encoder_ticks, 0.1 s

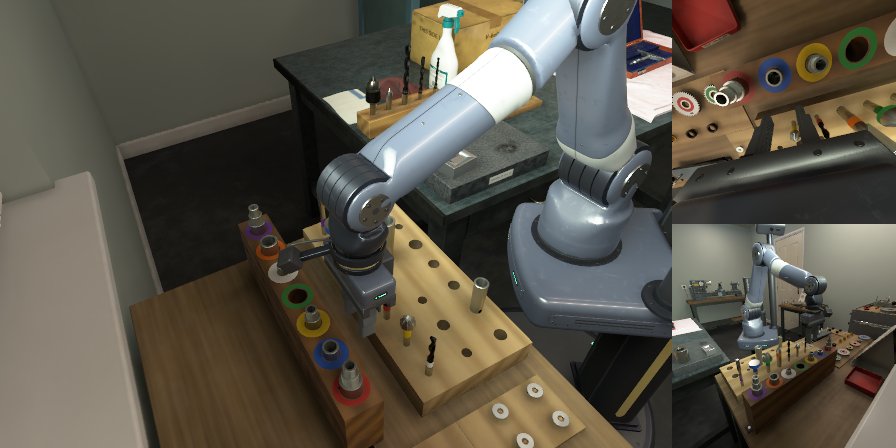R joints -40 37 72 0 70 4, 448 325 962, 1 1 -100, 58 -81 0, 34. Torso joints 460. Base. Camera 387 722 1506, 15 -73 -67, -99 -15 -6
1594,2466,2871,2046,2843,2098,34,460,0,0,2048

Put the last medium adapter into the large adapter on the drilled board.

1589,2392,3002,2046,2794,2103,37,460,0,0,2048
